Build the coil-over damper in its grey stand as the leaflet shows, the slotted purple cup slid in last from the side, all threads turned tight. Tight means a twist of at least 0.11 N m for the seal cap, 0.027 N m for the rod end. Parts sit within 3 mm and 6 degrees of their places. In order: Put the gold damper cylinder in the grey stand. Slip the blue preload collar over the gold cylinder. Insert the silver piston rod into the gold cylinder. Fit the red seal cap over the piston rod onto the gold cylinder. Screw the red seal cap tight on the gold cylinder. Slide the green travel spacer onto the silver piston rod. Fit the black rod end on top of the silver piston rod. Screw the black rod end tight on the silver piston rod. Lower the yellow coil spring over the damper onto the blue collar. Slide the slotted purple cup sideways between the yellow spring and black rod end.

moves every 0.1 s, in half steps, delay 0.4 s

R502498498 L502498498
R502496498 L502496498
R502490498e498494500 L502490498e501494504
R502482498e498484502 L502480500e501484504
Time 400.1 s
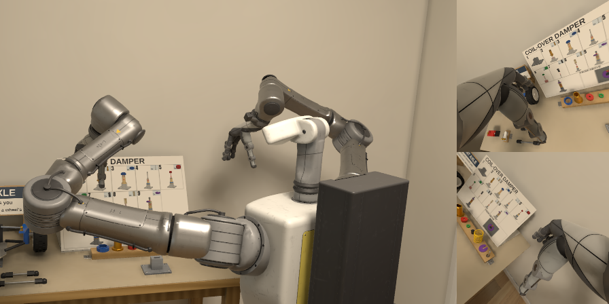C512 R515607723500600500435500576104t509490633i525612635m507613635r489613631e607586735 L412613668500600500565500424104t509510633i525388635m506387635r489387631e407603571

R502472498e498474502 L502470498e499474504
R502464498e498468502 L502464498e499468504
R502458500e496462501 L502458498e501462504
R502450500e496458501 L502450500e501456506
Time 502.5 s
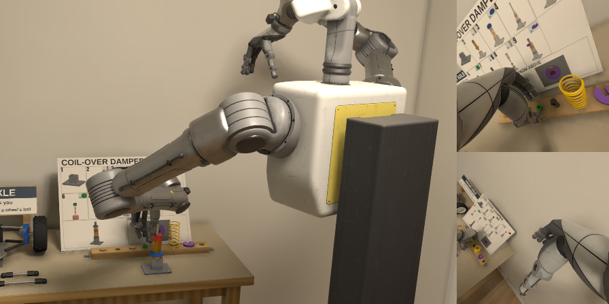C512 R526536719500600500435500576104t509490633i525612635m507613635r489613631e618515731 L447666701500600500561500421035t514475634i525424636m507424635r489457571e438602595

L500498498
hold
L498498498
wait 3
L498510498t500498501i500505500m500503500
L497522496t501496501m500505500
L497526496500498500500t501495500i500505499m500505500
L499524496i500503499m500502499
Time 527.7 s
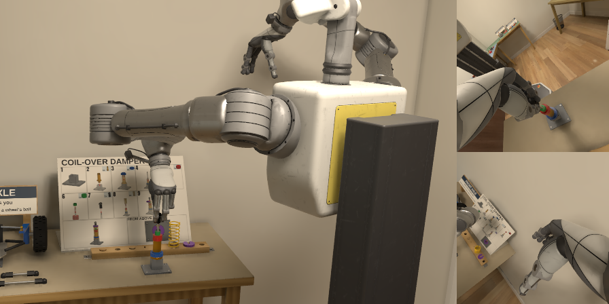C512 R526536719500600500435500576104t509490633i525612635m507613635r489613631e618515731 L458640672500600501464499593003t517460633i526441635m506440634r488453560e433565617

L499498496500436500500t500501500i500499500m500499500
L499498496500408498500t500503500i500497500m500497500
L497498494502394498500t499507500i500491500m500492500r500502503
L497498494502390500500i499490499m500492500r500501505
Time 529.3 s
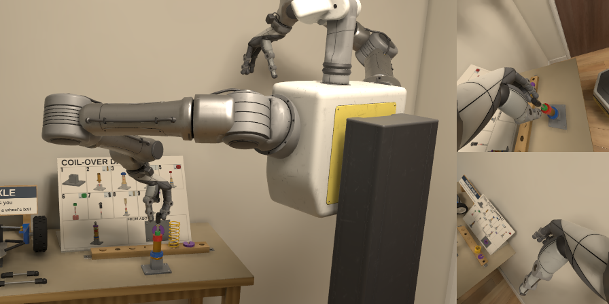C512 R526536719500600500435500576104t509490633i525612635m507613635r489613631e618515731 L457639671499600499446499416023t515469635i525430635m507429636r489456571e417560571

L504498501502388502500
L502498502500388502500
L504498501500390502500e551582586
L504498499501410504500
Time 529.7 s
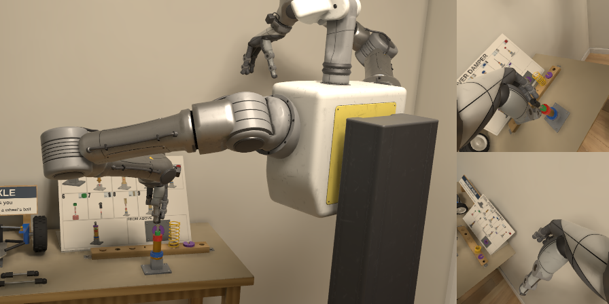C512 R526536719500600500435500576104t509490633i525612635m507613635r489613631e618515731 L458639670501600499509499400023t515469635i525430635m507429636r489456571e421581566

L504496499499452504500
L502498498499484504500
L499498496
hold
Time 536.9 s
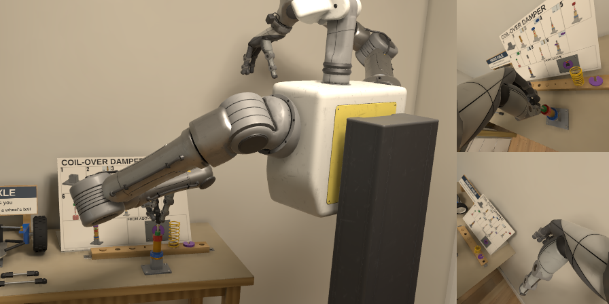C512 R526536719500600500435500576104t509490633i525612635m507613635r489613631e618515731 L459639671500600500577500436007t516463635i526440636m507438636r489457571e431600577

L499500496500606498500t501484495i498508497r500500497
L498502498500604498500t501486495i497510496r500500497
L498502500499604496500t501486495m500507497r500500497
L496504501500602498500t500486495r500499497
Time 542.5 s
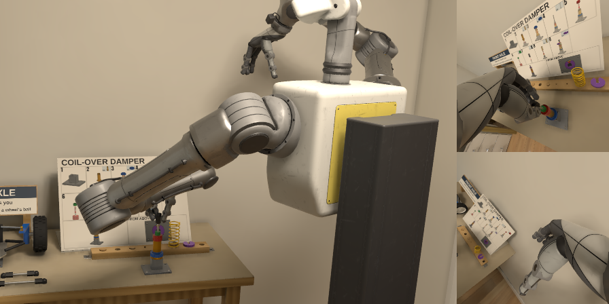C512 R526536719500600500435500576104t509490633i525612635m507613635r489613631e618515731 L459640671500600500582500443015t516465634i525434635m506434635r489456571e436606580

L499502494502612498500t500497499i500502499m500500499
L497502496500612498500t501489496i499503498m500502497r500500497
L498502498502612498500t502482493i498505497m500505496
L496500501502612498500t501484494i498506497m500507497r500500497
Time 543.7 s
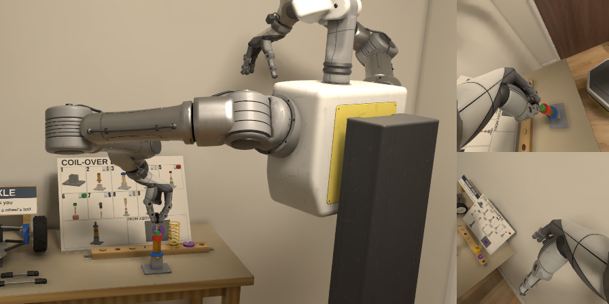C512 R526536719500600500435500576104t509490633i525612635m507613635r489613631e618515731 L457641671498600501412499453004t517460634i526442635m507438634r489456565e419563582

L504502499496614503500t501486495
L504502499496590503500t501486495r500498499
L504502499498544502500t501486495
L502504498498512500500t501486495
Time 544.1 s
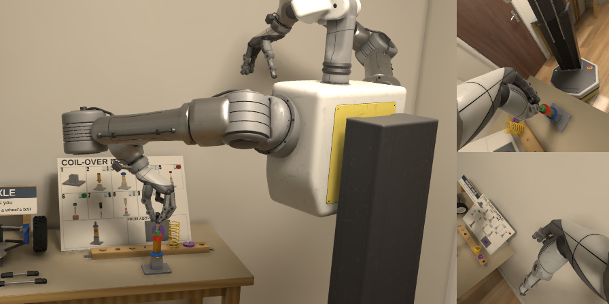C512 R526536719500600500435500576104t509490633i525612635m507613635r489613631e618515731 L458641671500600502405500532004t517460634i526441635m507438634r489455561e425567602

L499504496498502500500t501486495
Lt501486495
L500496498500496500500t500493498i499503499m499504499
L502492498500492500500t500501500i500501500m500501500
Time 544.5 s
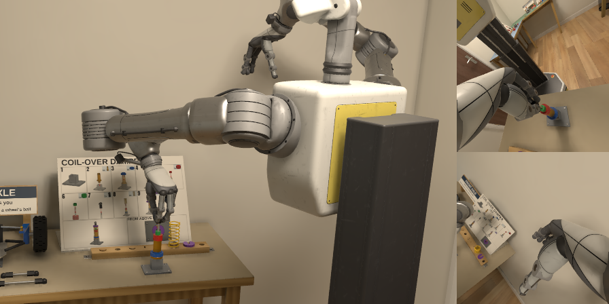C512 R526536720500600500435500576104t509490633i525612635m507613635r489613631e618515731 L458641672500600501432499574004t517460634i526441635m507438635r489453560e430567611

L501492496500484500500i500499500m500500499
L501494496500476500500m500499500
L501498496500452500500t500500499i500499500m500499500
L499498496500420500500i500499500m500499500e474500443
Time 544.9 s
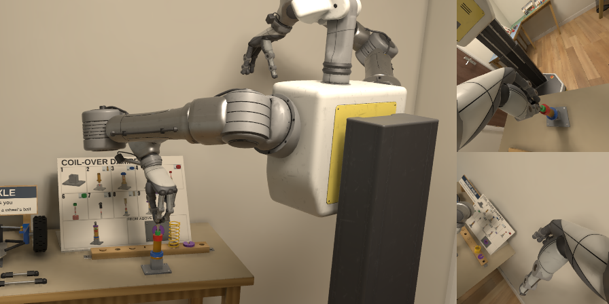C512 R526536719500600500435500576104t509490633i525612635m507613635r489613631e618515731 L458640672500600501431500573005t517460634i526441635m507437635r489453560e429567610

L497498494500398500500t499504500i500494500m500495500
L497498494502390500500t499507501i500491500m500493500r500502505
L499498494502388500500t499506501m500495500e469496399
L499498494502388500500r500501506
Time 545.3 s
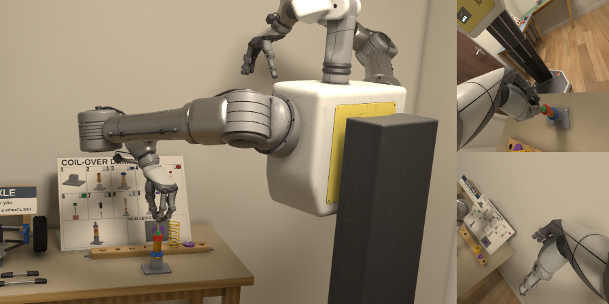C512 R526536719500600500435500576104t509490633i525612635m507613635r489613631e618515731 L458640672500600500414500551008t516462634i526439635m507436635r489453560e426567603

L501500496502392498500t500501500r500501506
L501500496504400497500
L503498495504406499500r500501504e498526430
L506498497504408499500r500501502
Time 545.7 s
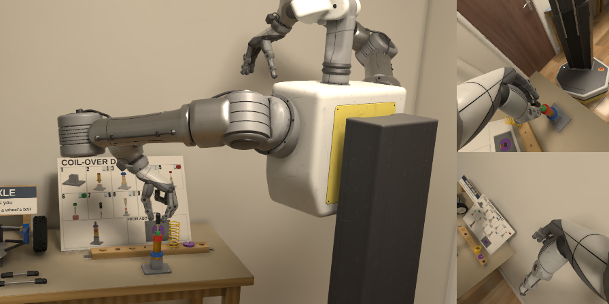C512 R526536719500600500435500576104t509490633i525612635m507613635r489613631e618515731 L458640671498600499403498475022t515468634i526431635m507430635r489455565e419565583

L508498497504406499500
L506498497502402500500
L504498499502394502500
L504498499502388502500
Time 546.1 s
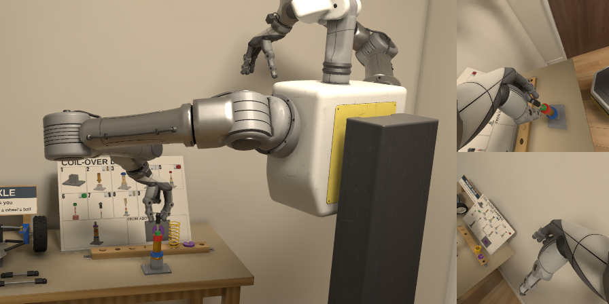C512 R526536719500600500435500576104t509490633i525612635m507613635r489613631e618515731 L458640671499600499444499417023t515469634i526430635m507430635r489456571e419570568

L504498501502386502500
L504498501503388504500
L504498501501390504500e564582590
L504498499498420502500
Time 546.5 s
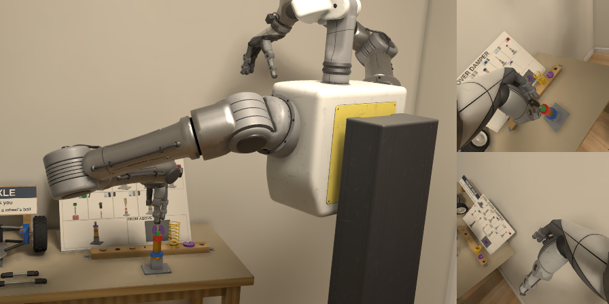C512 R526536719500600500435500576104t509490633i525612635m507613635r489613631e618515731 L458640670501600499504499400023t515469634i526430635m507430635r489457571e423585564

L504498499498464502500
hold
L499498496
L499498496500500502500
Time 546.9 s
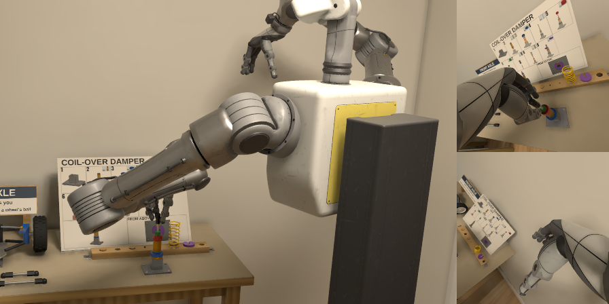C512 R526536719500600500435500576104t509490633i525612635m507613635r489613631e618515731 L459640671501600501580500440023t515469634i526430635m507430635r489457571e437608579

hold
Lt500498500i500502500m500502500
L500498498500504500500t501496500i500505500m500505500
L499498496500506500500t501496500
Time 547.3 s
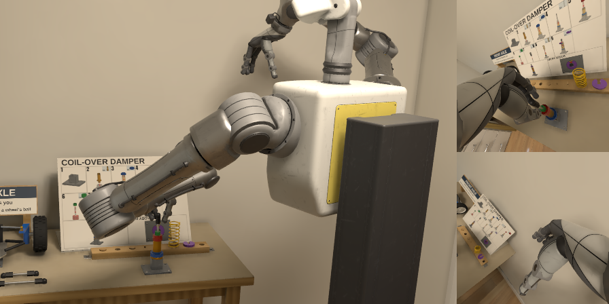C512 R526536719500600500435500576104t509490633i525612635m507613635r489613631e618515731 L459640671500600501585500447023t515469634i526430635m507430635r489457571e438609581

L499498496500508500500t501496500i500505500m500505500
L500500498500510500500t501496500i500505500m500505500
L500498498500518500500i500505500m500505500
L500498498500534500500t501496500i499506500m500505500
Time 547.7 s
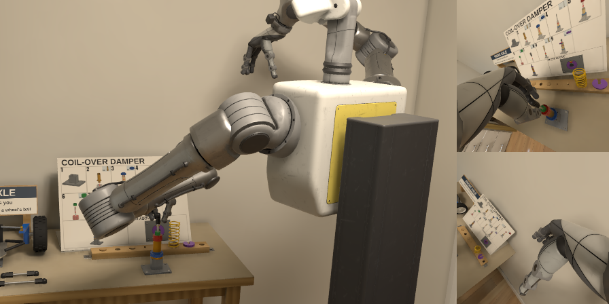C512 R526536719500600500435500576104t509490633i525612635m507613635r489613631e618515731 L459640671500600501584500446017t516466634i526434635m507433635r489457571e438608580

L500500498500566500500t500499500i499501500m500501500
L499504496500594500500t501493498i499503499m500502499r500500499
L499504494500606500500t501486495i499506497m500504497r500500497
L497502494502608498500t502483493i498509496m499507496
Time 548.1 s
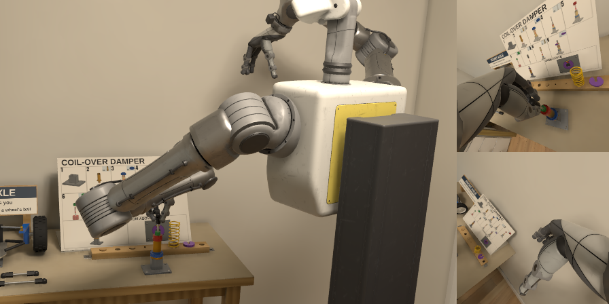C512 R526536719500600500435500576104t509490633i525612635m507613635r489613631e618515731 L459640671500600500577500437008t516463634i526439636m507438635r489457571e435605577

L497502496502608498500t501484494r500500497
L498502498500608498500t501485495i498510496m500507497r500500497
L498502498500606498500t501486496r500500497
L496502499499606496500t500486496i498509497r500500497
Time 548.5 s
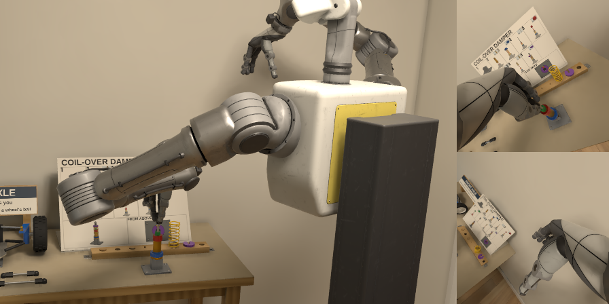C512 R526536719500600500435500576104t509490633i525612635m507613635r489613631e618515731 L459640670499600499521499402005t517461634i526439636m507440635r489457569e425590564

L496502501500606498500t500486495r500499497
L500502500498606498500t500486495r500499497
L504504499498608498500t500486495r500499497
L504504499498610498500t500486495
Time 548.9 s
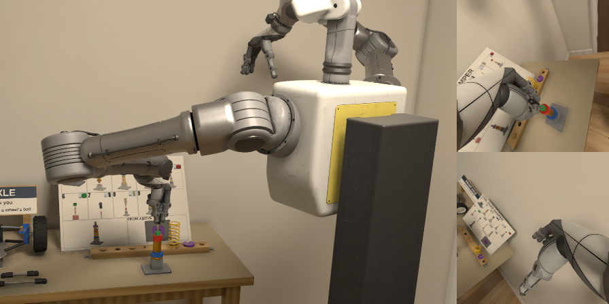C512 R526536719500600500435500576104t509490633i525612635m507613635r489613631e618515731 L458641670498600500446499416003t517460633i526440635m507440634r489457566e418567571

L504504499498610498500t500486495r500499498
L504504499496608501500t500486495
L502502500496608503500t500486495r500498499
L502504498496596503500t500486495
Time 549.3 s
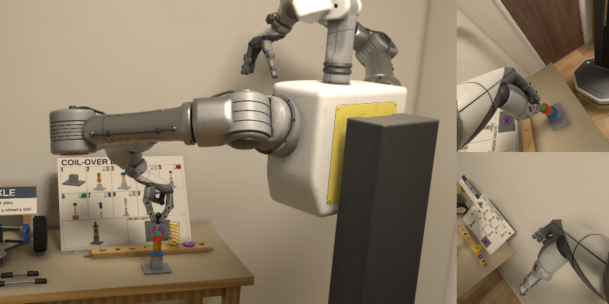C512 R526536719500600500435500576104t509490633i525612635m507613635r489613631e618515731 L458641671499600502403499478003t517459633i526440635m507440634r489455562e420566588

L502502498496558501500t500486495
Lt500486495
Lt500486495
Lt500486495
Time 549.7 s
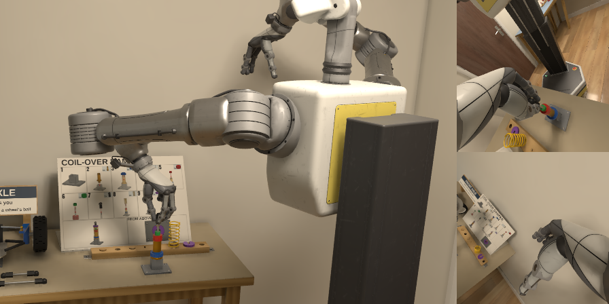C512 R526536719500600500435500576104t509490633i525612635m507613635r489613631e618515731 L458641672500600502415499552003t517459633i526440635m507440634r489454560e427568606

L499498496500498500500t500491497i498506498m500505498
L502494498500494500500t500498500i500501500m500501500
L502492498500486502500t500501500i500499500m500499500
L502492498500478502500
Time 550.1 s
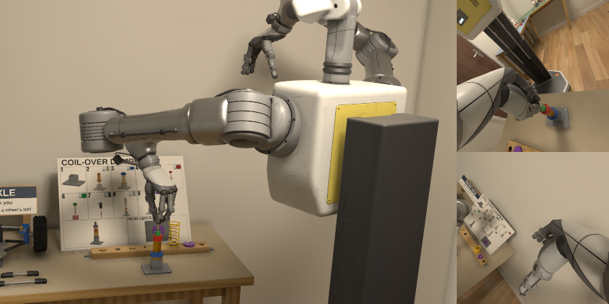C512 R526536719500600500435500576104t509490633i525612635m507613635r489613631e618515731 L458641672501600501425500566003t517459633i526440635m507440634r489453560e429568609

L499496496500462500500t500500499i500499499
L499498494500432500500t500501500m500499500
L499500494500406500500t499504500i500497500m500496500e469498426
L499498494502394500500t499507500i499491500m500490500r500502504
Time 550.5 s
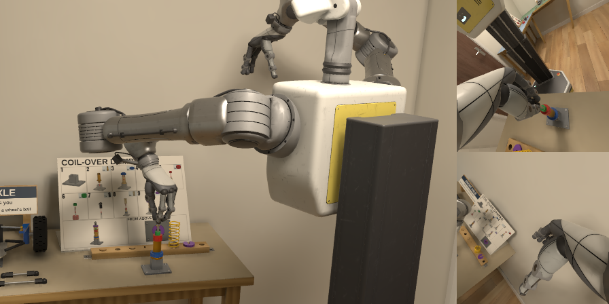C512 R526536719500600500435500576104t509490633i525612635m507613635r489613631e618515731 L458640672500600501420499560006t517461634i527438636m507439635r489453560e427568606

L499498494502392498500t499507500m500491500r500503507
L499498494502392498500t499504501i499495500m500495501r500503507
L499500494502394500500i499500500m500500501r500501506
L501500496504400499500i500501500r500500504
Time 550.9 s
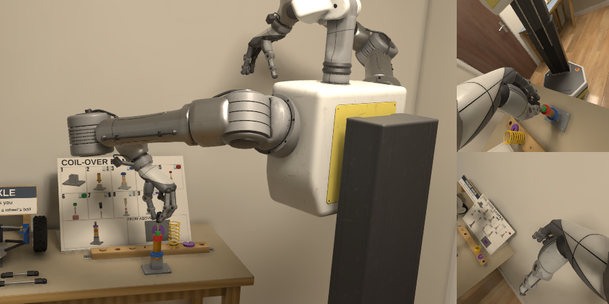C512 R526536719500600500435500576104t509490633i525612635m507613635r489613631e618515731 L458640671499600500401499511011t516463634i527436635m507436635r489453560e422567592

L506498497504404499500r500500503e500528431
L507498495502406500500
L506498497504404499500
L506500497504400499500
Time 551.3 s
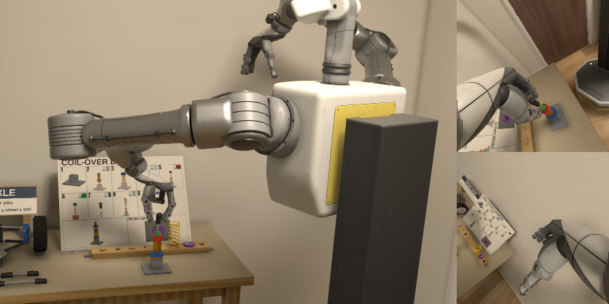C512 R526536719500600500435500576104t509490633i525612635m507613635r489613631e618515731 L457640671499600499421498438023t515469634i525429635m507429635r489457569e418565574

L504500499504394501500
L502500500502392502500
L504498501502392502500
L504498501500392502500
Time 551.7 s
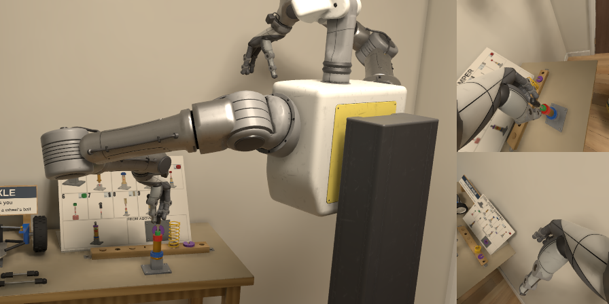C512 R526536719500600500435500576104t509490633i525612635m507613635r489613631e618515731 L458640670500600499479499402023t515469635i526430635m507430636r489457571e422581564

L504498499498392502500e562580590
L504500499498422502500
L504498499499464504500
hold
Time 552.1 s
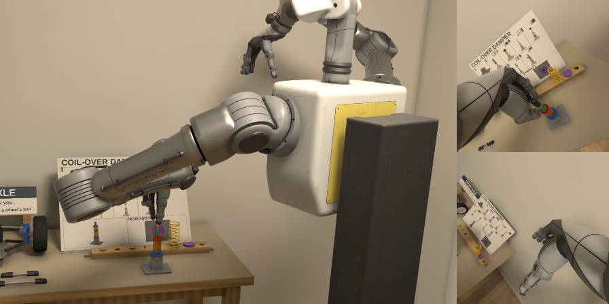C512 R526536719500600500435500576104t509490633i525612635m507613635r489613631e618515731 L458640670501600501554500416023t515469635i526430635m507430636r489457571e433602572

hold
L499500496
hold
hold
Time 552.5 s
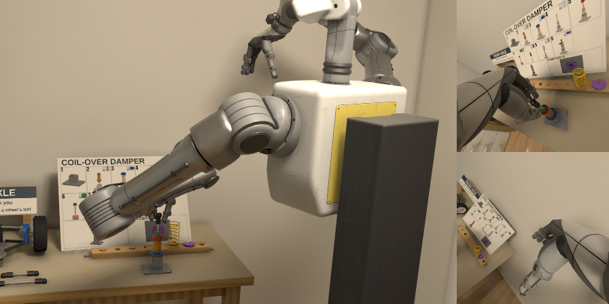C512 R526536720500600500435500576104t509490633i525612635m507613635r489613631e618515731 L459640671500600501585500448023t515469635i526430635m507430636r489457571e439609581

L500500498
hold
hold
L500498498t500498500m500501500
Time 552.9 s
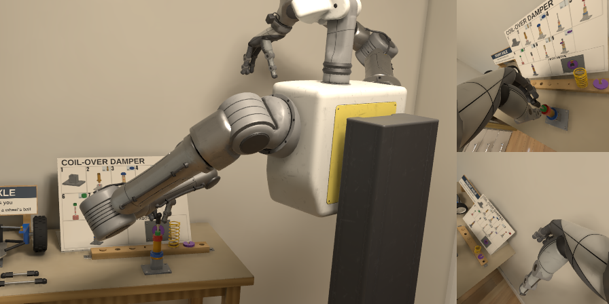C512 R526536719500600500435500576104t509490633i525612635m507613635r489613631e618515731 L459640671500600500585500447023t515469635i526430635m507430636r489457571e439609581

L500498498500502500500t501495500i500504500m500505500
L500498498500506500500t501494500i500505500m500505500
L499498496500508500500t501494500i500505500m500506500
L501498496500508500500t501495500i500505500m500506500
L502498498500514500500t501495500i500505500m500506500
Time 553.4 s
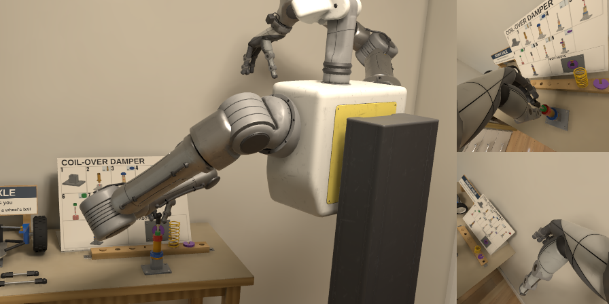C512 R526536719500600500435500576104t509490633i525612635m507613635r489613631e618515731 L459640671500600500585500447019t516467635i526431635m507432636r489457571e439609581

L502500498500522500500t500499500i500505500m500501500
L500502498502548500500t501496499i499501500m500502499
L500504498500578500500t501489496i499503498m500505497r500500499
L497502494500596500500t502483494i498506497m499508496r500500497
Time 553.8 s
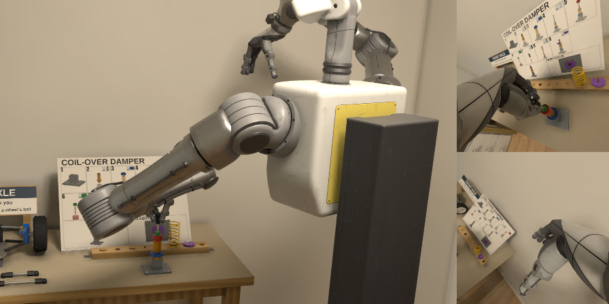C512 R526536719500600500435500576104t509490633i525612635m507613635r489613631e618515731 L459640670500600500581500441008t516462635i526437636m507438636r489457571e437608579

L497502494500600498500t502482493i498509496m499508496
L499502496502602498500t501483494r500500497
L500502498502602498500t501484494r500500497
L498504498500600498500t501484495i498510497m500506498r500500497
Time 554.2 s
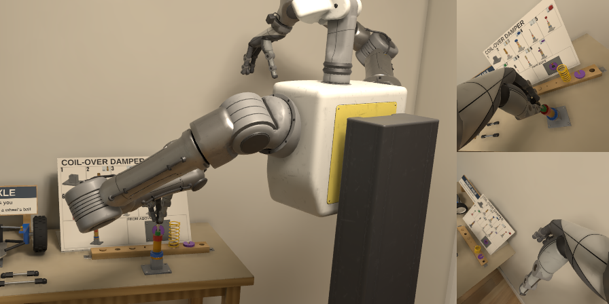C512 R526536719500600500435500576104t509490633i525612635m507613635r489613631e618515731 L458640670499600499543500410005t517460634i526437635m507440635r489457570e430598568

L498504498500600498500t501484494m500505498r500500497
L496502499500600498500t501485494i498511496m500503499r500499497
L496502501500598498500t500485495i498512496r500499497
L500502502498600498500t500486495i498513496m500499501r500499497
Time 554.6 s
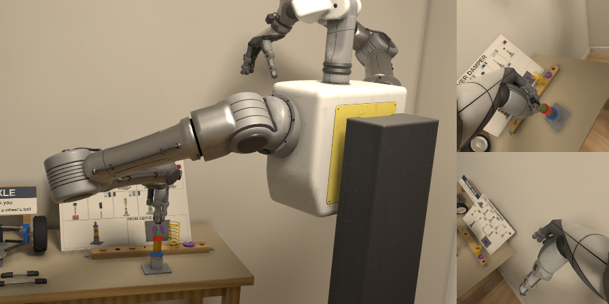C512 R526536719500600500435500576104t509490633i525612635m507613635r489613631e618515731 L458641670498600500470499404003t517458634i526436635m506443634r489456566e421578565

L504502501498602498500t500486495r500499498
L504502499498602498500t500486495
L504504499498602498500t500486495r500498499
L504504499498602500500t500486495
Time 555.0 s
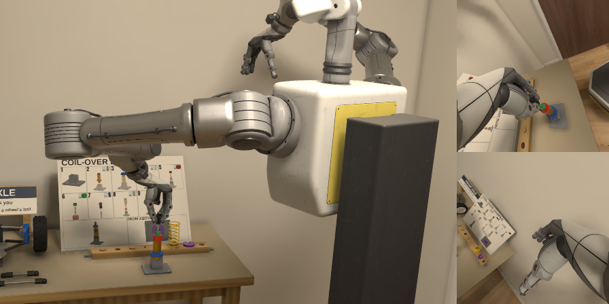C512 R526536719500600500435500576104t509490633i525612635m507613635r489613631e618515731 L457641671499600501415499448001t517457634i527436636m506445633r489455562e418564578

L504504499498602502500t500486495
L504502497496602503500t500486495i496513495
L504504497496600503500t499486495m501499500
L502504498498572502500t499486494
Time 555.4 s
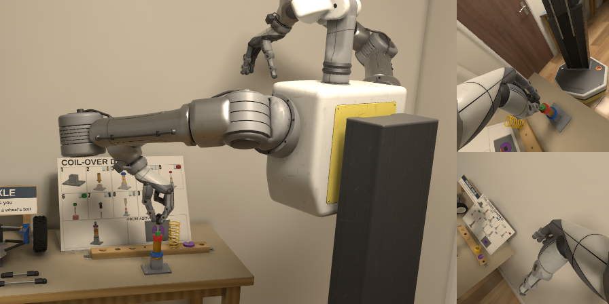C512 R526536719500600500435500576104t509490633i525612635m507613635r489613631e618515731 L457641671500600502400500510001t517457634i527436636m506445634r489454560e421567591

L502502498498534502500t499486495i498511496m501498501
Lt499486495
Lt499486495i497512496
L499498496500500500500t499488496
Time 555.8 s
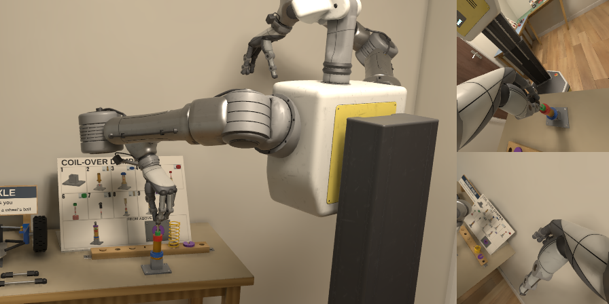C512 R526536719500600500435500576104t509490633i525612635m507613635r489613631e618515731 L458641671501600501431500572001t517457634i526436636m506445633r489453560e429568608

L500496498500496500500t499495498i499506498m500499500
L502494498500490500500t500501500i501500500m500500499
L501492496500482500500m500499500
L499494496500472500500i499499500
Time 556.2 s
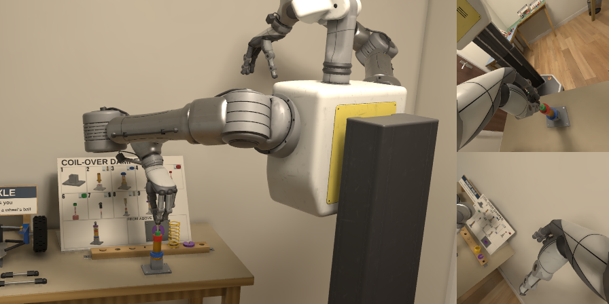C512 R526536719500600500435500576104t509490633i525612635m507613635r489613631e618515731 L458641671500600501437500578001t517457633i526435636m507444634r489453560e430568611

L499498496500448500500t500501500m500498501
L499498496500422500500t500502500i499498499m500497500e476506445
L499498494502406500500t499506500i500495499m500491500r500501502
L497498494502400500500t499508500i499493499m500486501r500502505e467500414
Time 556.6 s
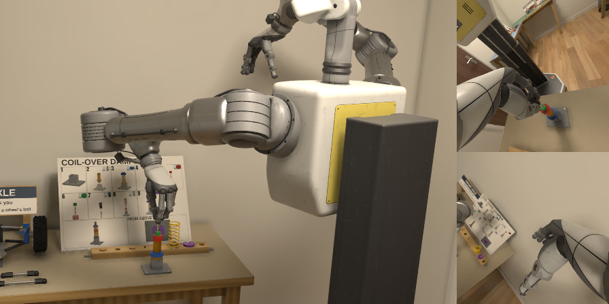C512 R526536719500600500435500576104t509490633i525612635m507613635r489613631e618515731 L458640671500600500427500569004t517459634i527433636m507443634r489453560e429568609

L499500494502398498500t499507500i499496500m500490501r500501506
L499498494502400498500i499500500r500501506
L501498496502400500500t500502501i500503501m500500501r500501505e479486414
L501500496502398500500i500503500r500502504
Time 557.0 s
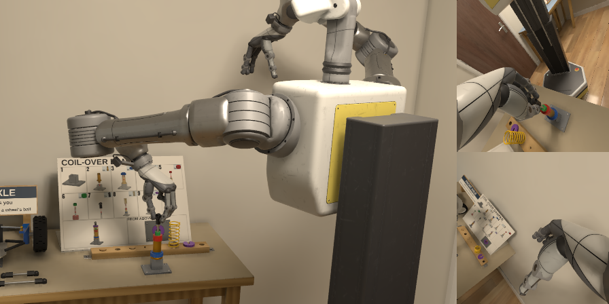C512 R526536719500600500435500576104t509490633i525612635m507613635r489613631e618515731 L458640671499600500401499512016t516464634i527428635m507434634r489454562e423569594

L503498495504400499500r500501503e493508424
L505498495504404499500t500501500e505554426
L506498497504404499500e519590437
L504500497504402499500
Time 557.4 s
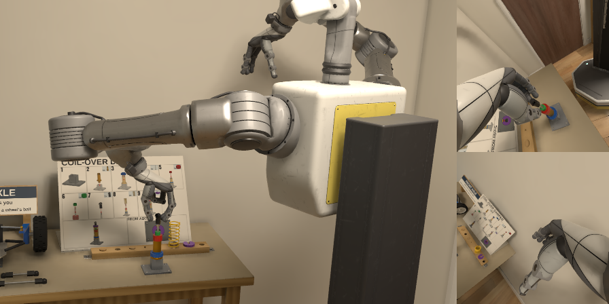C512 R526536719500600500435500576104t509490633i525612635m507613635r489613631e618515731 L457640671499600499418498442023t515468634i526429636m507430635r489456570e418566576

L504498497504400499500
L504498499502398502500
L504500501500398502500
L504500501500398502500
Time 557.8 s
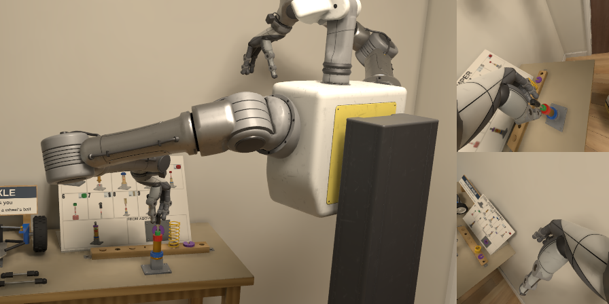C512 R526536719500600500435500576104t509490633i525612635m507613635r489613631e618515731 L458640670500600499467499406023t515469634i526430635m507430635r489456571e420575566

L504498499500398502500e551572571
L504498499501400504500e551558586
L504498499501426504500
L504498499498464502500
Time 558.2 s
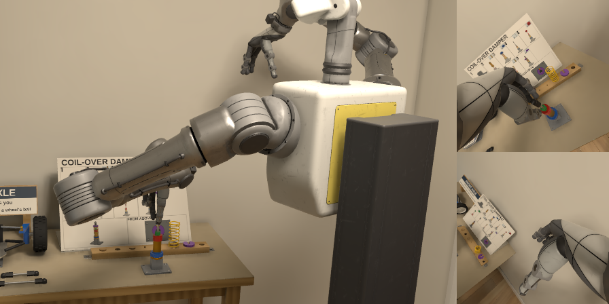C512 R526536719500600500435500576104t509490633i525612635m507613635r489613631e618515731 L458640670501600500547499412023t515469634i526430635m507430635r489456571e431601568

L502498498498490502500
hold
Lt500499500
L501500496500502500500t501495500i500504500m500504500
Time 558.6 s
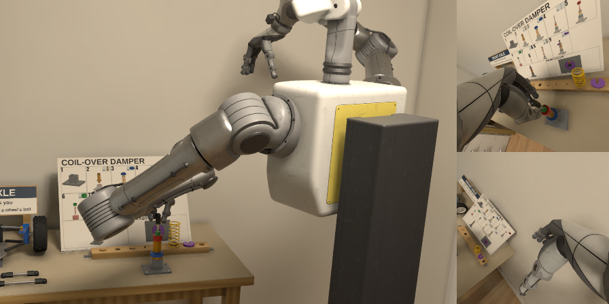C512 R526536719500600500435500576104t509490633i525612635m507613635r489613631e618515731 L458640671501600501584500446023t515469634i526430635m507430635r489456571e438609578

L501502496500504500500t501494500i500505500m500505500
L501502496500508500500t501495500i500505500m500505500
L502500498500508500500t501495500i500505500m500505500
L502498498500514500500t501495500i500505500m500505500
